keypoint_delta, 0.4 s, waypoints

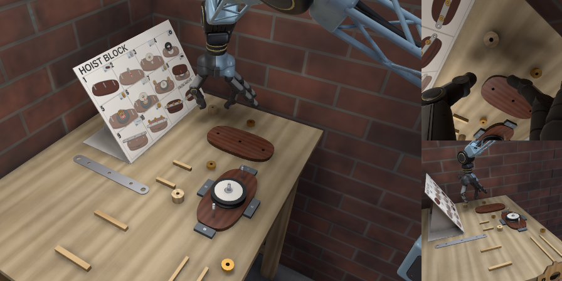R 24 605 946, 0 100 0, 100 0 4, 56, tips 0 -40 176, 30 125 157, 0 39 178, -30 125 157. Camera 688, 1 63 78, 100 -2 0

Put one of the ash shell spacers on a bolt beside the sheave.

R494521563494500496503501505t500500500i500501500m500501500r500500500
